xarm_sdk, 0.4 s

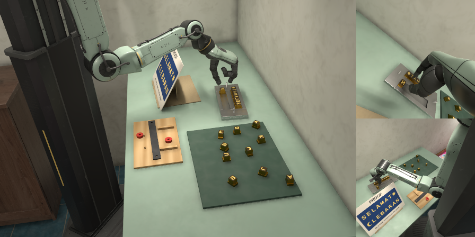R 352 404 83, 1 0 -100, 79 61 1, 13, tips 19 33 149, 21 79 150, 8 51 88, -14 49 79. Base. Camera 847 -740 757, -45 70 -56, 87 49 -8
arm.set_servo_cartesian([351.5, 404.3, 82.5, 179.6, 0.6, 127.3])
arm.set_gripper_position(95)
arm.move_thumb(19.2, 33.0, 148.5)
arm.move_index(20.5, 79.3, 149.9)
arm.move_middle(8.0, 50.9, 87.6)
arm.move_ring(-13.6, 48.5, 79.4)
base.move(0.0, 0.0, 0.0)

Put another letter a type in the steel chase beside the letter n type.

arm.set_servo_cartesian([382.8, 378.5, 89.4, 179.7, 2.1, 147.9])
arm.set_gripper_position(98)
arm.move_thumb(19.6, 32.8, 148.6)
arm.move_index(20.2, 79.5, 150.2)
arm.move_middle(7.8, 52.0, 89.9)
arm.move_ring(-13.6, 48.5, 79.6)
